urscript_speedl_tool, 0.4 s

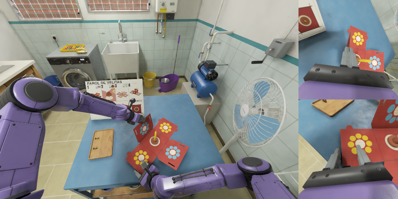R -50 710 220, -52 63 57, 60 -21 77, 50. L -39 603 468, 55 75 36, 76 -28 -58, 1. Base. Camera 1519, 0 67 74, 100 0 0

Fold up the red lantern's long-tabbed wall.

speedl(in_tool([0.051, 0.034, -0.043, -0.14, 0.00, -0.17]), a=5) # right
rq_move(119) # right
speedl(in_tool([0.000, 0.000, 0.000, 0.00, 0.00, 0.00]), a=5) # left
rq_move(255) # left
set_base([0.000, 0.000, 0.000])
